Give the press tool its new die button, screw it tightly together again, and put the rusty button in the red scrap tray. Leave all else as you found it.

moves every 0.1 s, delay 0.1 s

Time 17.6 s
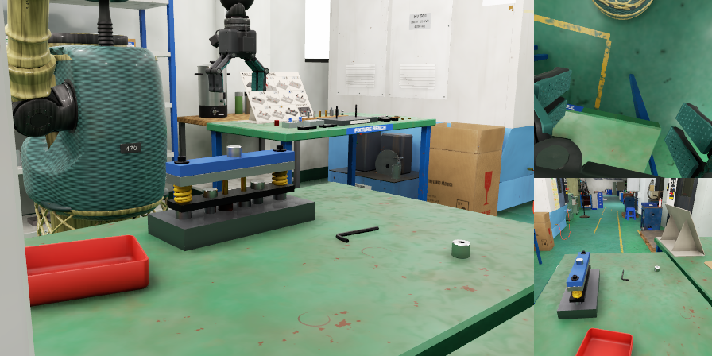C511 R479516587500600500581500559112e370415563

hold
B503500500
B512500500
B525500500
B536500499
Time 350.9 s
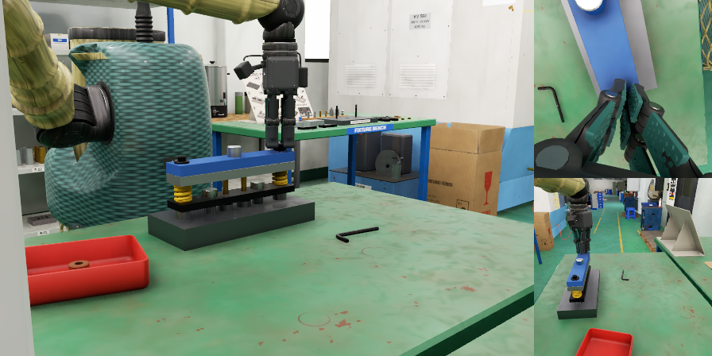C511 R503534498500600500498500600006e393461453

R500499501500555500500e498475517
R500499501500555500500
R500499501500554500500e499473520
R500499501500555500500e500473522
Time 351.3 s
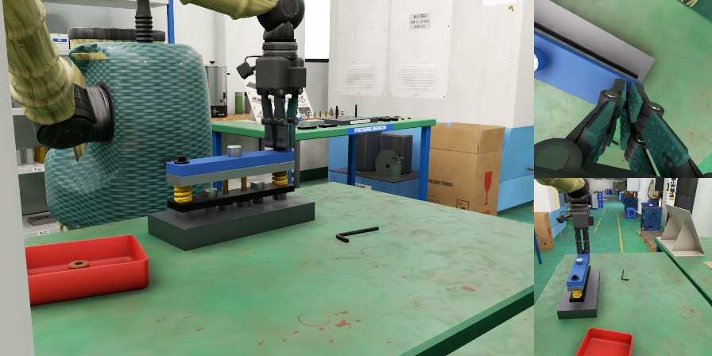C511 R503534498500600500572500570006e392450460

R500499501500555500500e501472524
R500499501500555500500e501471527
R500498501500555500500e503471529
R500498501500555500500
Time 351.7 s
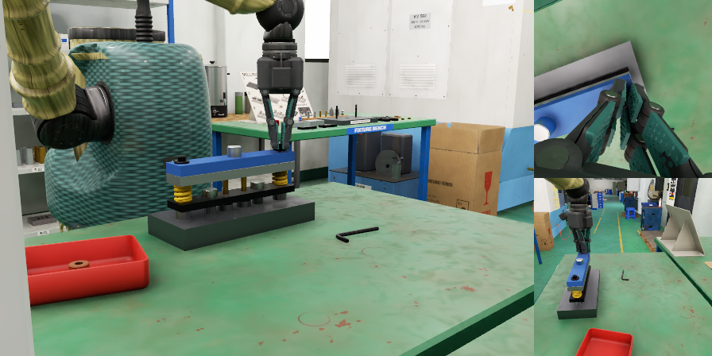C511 R503534498500600500600500495006e393438470

R500498501500546500500e504475529
R500498501499525500500
hold
hold
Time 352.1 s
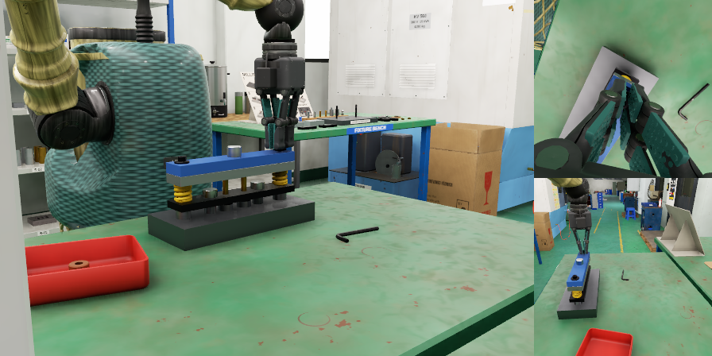C511 R503534498500600500578500437006e394428481

R500498501500500500500
hold
R500498501500499500511
R500498501500498500500
R500497501500489500500
R500499500500469500500e496518479
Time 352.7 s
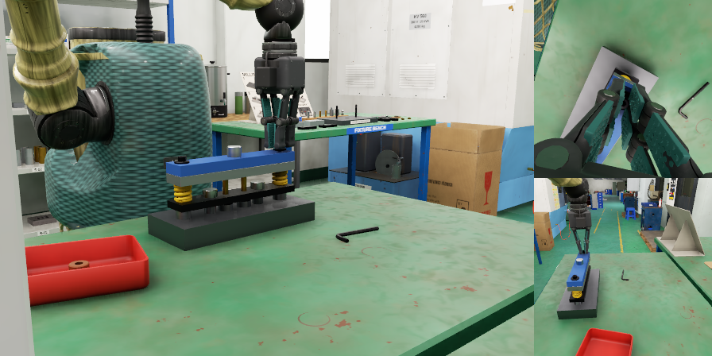C511 R503534499500600500578500438017e394428481

R500500499500452501500e496528468
R500501499500446501500
R500500500500446500500e498529471
R500500501500446500500e498531472
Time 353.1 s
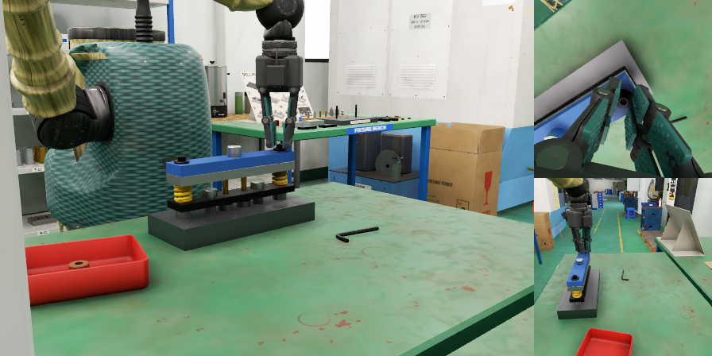C511 R503533498500600500600500494017e393437471

R500501500500445500500e500530475
R500501500500445500500e501528478
R501500501500446501500e502527480
R500500501500446501500e503527482
